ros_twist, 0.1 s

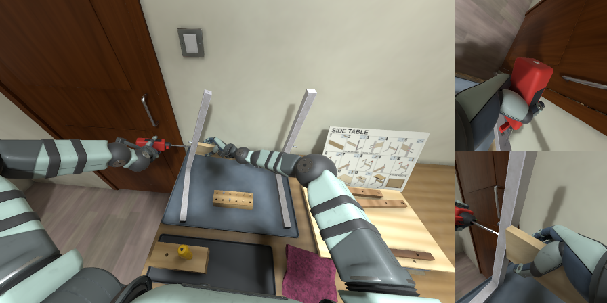R 618 161 168, -5 83 -55, 93 24 29, 50, tips 13 8 104, 18 71 105, 3 71 105, -11 70 102. L 589 368 234, 100 -3 2, -3 -38 93, 10, tips 18 -26 101, 18 -51 104, 3 -46 101, -10 -54 101. Base. Head 6 48. Camera 134 10 700, 67 6 -74, 10 -100 0

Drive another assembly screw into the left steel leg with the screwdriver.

right_twist: {linear: {x: -0.012, y: -0.015, z: 0.020}, angular: {x: 0.12, y: 0.20, z: 0.23}}
right_gripper: {position: 0.050}
right_thumb: {thumb_x: 0.000, thumb_y: 0.000, thumb_z: 0.000}
right_index: {index_x: 0.000, index_y: 0.000, index_z: 0.000}
right_middle: {middle_x: 0.000, middle_y: 0.000, middle_z: 0.000}
right_ring: {ring_x: 0.000, ring_y: 0.000, ring_z: 0.000}
left_twist: {linear: {x: 0.000, y: 0.000, z: 0.000}, angular: {x: 0.00, y: 0.00, z: 0.00}}
left_gripper: {position: 0.000}
left_thumb: {thumb_x: 0.000, thumb_y: 0.000, thumb_z: 0.000}
left_index: {index_x: 0.000, index_y: 0.000, index_z: 0.000}
left_middle: {middle_x: 0.000, middle_y: 0.000, middle_z: 0.000}
left_ring: {ring_x: 0.000, ring_y: 0.000, ring_z: 0.000}
cmd_vel: {linear: {x: 0.000, y: 0.000}, angular: {z: 0.00}}
head: {pan: 0.00, tilt: 0.00}
